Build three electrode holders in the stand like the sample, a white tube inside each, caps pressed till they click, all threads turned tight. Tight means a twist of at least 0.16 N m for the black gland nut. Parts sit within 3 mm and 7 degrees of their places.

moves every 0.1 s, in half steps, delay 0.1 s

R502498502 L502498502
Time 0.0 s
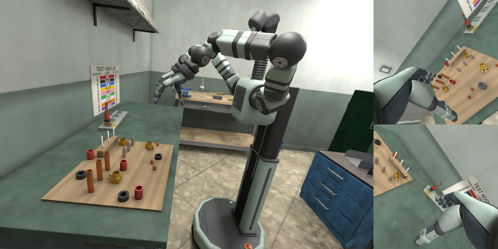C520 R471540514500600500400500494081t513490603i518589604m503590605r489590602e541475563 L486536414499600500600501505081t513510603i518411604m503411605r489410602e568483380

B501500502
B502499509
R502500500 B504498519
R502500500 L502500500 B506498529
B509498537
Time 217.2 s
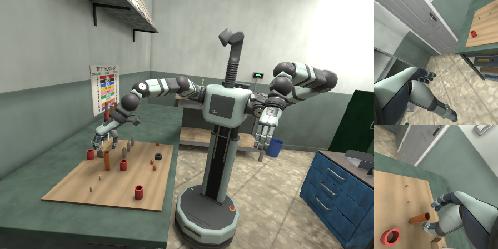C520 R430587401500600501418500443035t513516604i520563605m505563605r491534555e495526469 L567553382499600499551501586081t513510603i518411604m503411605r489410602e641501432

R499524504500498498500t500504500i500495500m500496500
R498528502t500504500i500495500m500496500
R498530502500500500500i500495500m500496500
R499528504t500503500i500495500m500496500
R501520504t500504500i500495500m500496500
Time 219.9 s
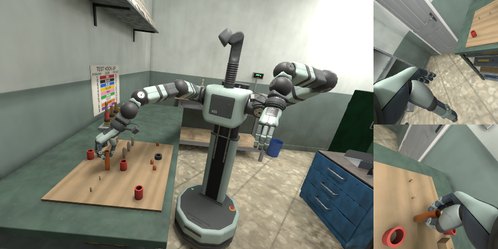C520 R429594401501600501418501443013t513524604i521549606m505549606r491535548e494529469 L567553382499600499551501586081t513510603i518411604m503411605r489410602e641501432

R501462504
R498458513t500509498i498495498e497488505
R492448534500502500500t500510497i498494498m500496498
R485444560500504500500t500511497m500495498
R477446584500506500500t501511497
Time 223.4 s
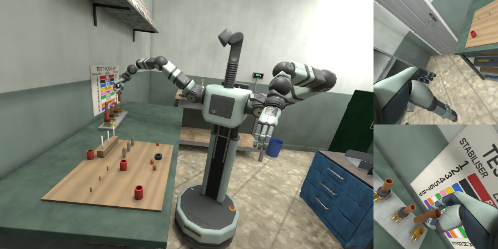C520 R375570579501600500401501489012t513524604i520549605m506549606r491536548e457506549 L567553382499600499551501586081t513510603i518411604m503411605r489410602e641501432

R480560577502506500500
R486554554500504502500
R494542532500504502500
R500518512
hold
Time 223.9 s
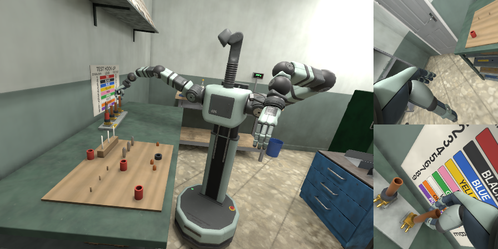C520 R372581589501600500400501493012t513524604i520549605m506549606r491536548e454518561 L567553382500600499551501586081t513510603i518411604m503411605r489410602e641501432

hold
hold
hold
hold
R504498497
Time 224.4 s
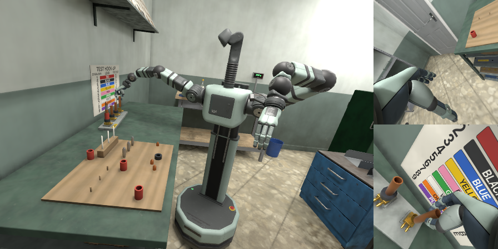C520 R372581589501600500400501493012t513524604i520549605m506549606r491536548e454518561 L567553382500600499551501586081t513510603i518411604m503411605r489410602e641501432

hold
hold
hold
hold
R500500500500500502500i499493497r500501499
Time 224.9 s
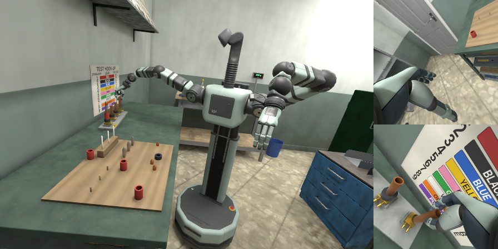C520 R372581588500600501400500493012t513524604i520549605m506549606r491536547e454518561 L567553382500600499551501586081t513510603i518411604m503411605r489410602e641501432

R497504496
R499506496500500502500
R502506500
R504508501
R504510501
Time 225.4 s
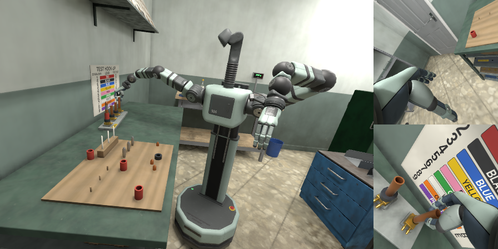C520 R371584588499600501400500493012t513524604i520549605m506549606r491537547e453519560 L567553382500600499551501586081t513510603i518411604m503411605r489410602e641501432

R502512502
R502512502
hold
R504500499
hold
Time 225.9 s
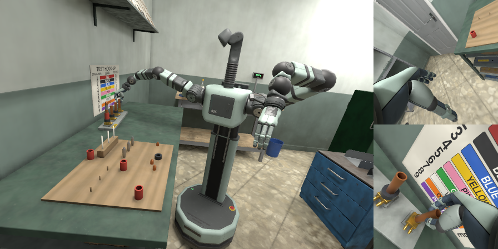C520 R371586588499600501400499493012t513524604i520549605m506549606r491537547e453520560 L567553382500600499551501586081t513510603i518411604m503411605r489410602e641501432

hold
R504496501
hold
R502500502t501505499i499497499m500498499
R502504500t500501500i500499500m500499500
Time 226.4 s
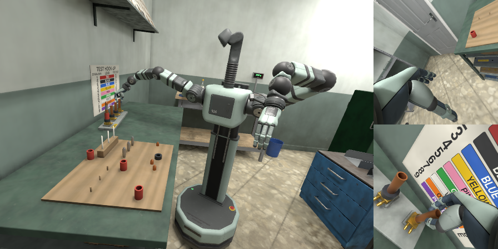C520 R371587588499600501400499493013t513524605i520549605m506549606r491537547e453520560 L567553382500600499551501586081t513510603i518411604m503411605r489410602e641501432

R504504499t500499500i500501500m500501500
R504500501
Rt500499500i500501500m500501500
R502496502i500501500m500502500
R502490500t500495500i500505500m500506500
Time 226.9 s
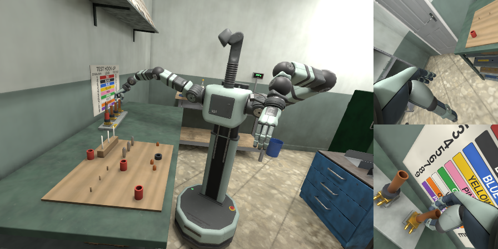C520 R371587588499600501400499493017t513522605i520551605m506551606r491537547e453521560 L567553382500600499551501586081t513510603i518411604m503411605r489410602e641501432

R504482501t500493500i500510500m500511500r500499504
R509468494498498500500t500490500i500512500m500513500r500497505
R517450481498494500500t500490500i500513500m500512499r500499505
R533446457498486500500t500490500i499511500m500511499r500499504
R552462429498476500500t500494500r500499504
